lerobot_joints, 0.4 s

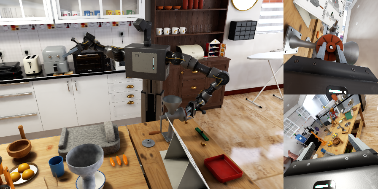R joints 72 112 -35 144 -57 -26 -17, 407 -541 553, 95 -24 -21, -31 -86 -41, 110. L joints 18 77 -103 119 74 9 -42, 383 398 179, 94 -35 0, 0 0 100, 30. Torso joints 809. Base. Camera 1742 550 926, -86 -31 -41, -33 94 -1
{"right_j1.pos": 72.2, "right_j2.pos": 111.5, "right_j3.pos": -34.9, "right_j4.pos": 143.6, "right_j5.pos": -57.5, "right_j6.pos": -26.0, "right_j7.pos": -16.8, "right_grip.pos": 100, "left_j1.pos": 18.5, "left_j2.pos": 76.5, "left_j3.pos": -103.1, "left_j4.pos": 118.9, "left_j5.pos": 74.2, "left_j6.pos": 9.2, "left_j7.pos": -42.2, "left_grip.pos": 27, "t1.pos": 808.5, "forward.pos": 0.0, "left.pos": 0.0, "turn_left.pos": 0.0}

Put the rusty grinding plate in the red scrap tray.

{"right_j1.pos": 72.1, "right_j2.pos": 111.6, "right_j3.pos": -34.7, "right_j4.pos": 143.7, "right_j5.pos": -57.6, "right_j6.pos": -26.0, "right_j7.pos": -16.7, "right_grip.pos": 100, "left_j1.pos": 17.4, "left_j2.pos": 77.8, "left_j3.pos": -103.4, "left_j4.pos": 118.2, "left_j5.pos": 75.2, "left_j6.pos": 10.7, "left_j7.pos": -40.6, "left_grip.pos": 0, "t1.pos": 808.5, "forward.pos": 0.0, "left.pos": 0.0, "turn_left.pos": 0.0}
